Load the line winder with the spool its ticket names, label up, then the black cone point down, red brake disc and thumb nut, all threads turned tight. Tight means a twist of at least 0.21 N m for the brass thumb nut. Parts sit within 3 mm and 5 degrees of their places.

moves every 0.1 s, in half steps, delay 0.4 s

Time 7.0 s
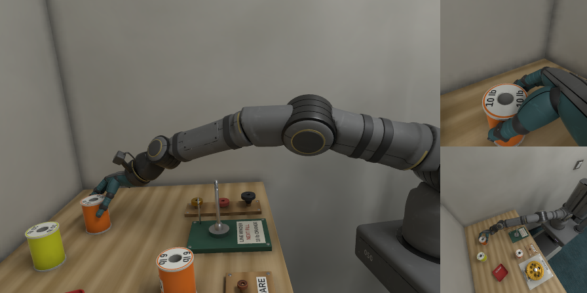C515 R423576413442570459442500581064t513504606i520581607m505579606e538528384

R501498502
hold
hold
R501498502500498500500t500506500i500495500m500495500
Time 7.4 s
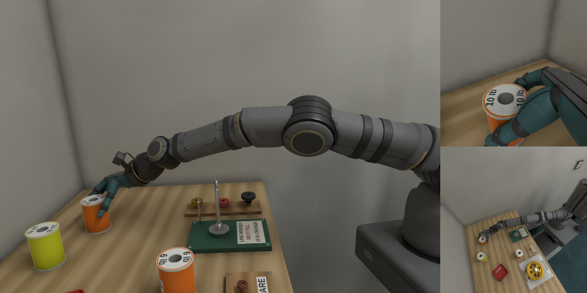C515 R423576413442570459442500581075t513495604i520583606m505583605e538528384

Rt500512500i500490500m500489500
Rt500512500i500490500m500488500
R500498500500498500500t500512500i500490500m500488500
Rt500499500i500490500m500490500
Rt500507500i500499500m500497500
Rt502525497i499494499m500491498
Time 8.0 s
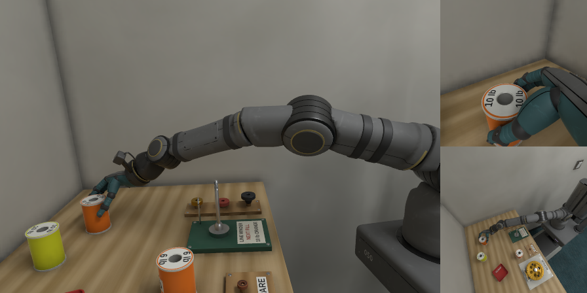C515 R423576413442570458441500581061t513503605i520576606m505576605e538528385

Rt503542490i499489498m500486496
Rt504543488i498483498m500481495
R501496502t504541487i498479497m500477494
R503478501500502500500i498478497m499476493
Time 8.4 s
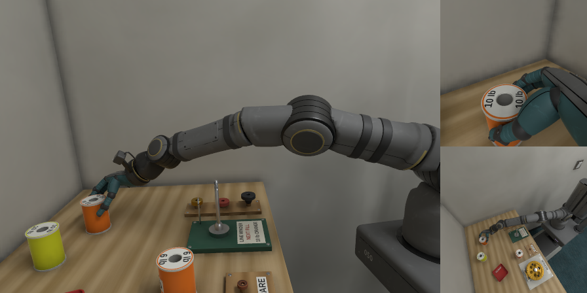C515 R423575413443570458441500581053t512504604i520570606m505570606e538528385

R503454501
R505418498
R510390498
R520368496500498500500t503539488i499479497m501478494
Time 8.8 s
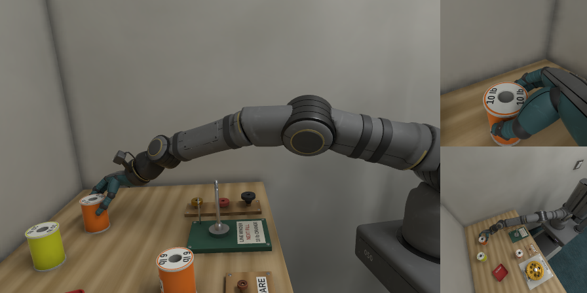C515 R423575413443570458441500581050t513509605i520572605m505572606e538528385

R531362495500492500500t502538488i499480497m501479494e529434487
R552368490500482500500t502536489i499481497e544416491
R573384488498470501500t502535490m500480495e556406499
R591410484500460500500i498482498
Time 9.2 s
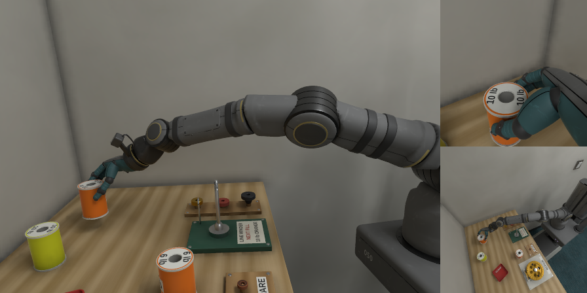C515 R424564413442570458441500581050t513509605i520571606m504571605e540524384

R600434480500454500500t503534491i498484498m499481495
R604456478500450500500
R605470476500448500500
R609478474500448500500t504533492m500482496
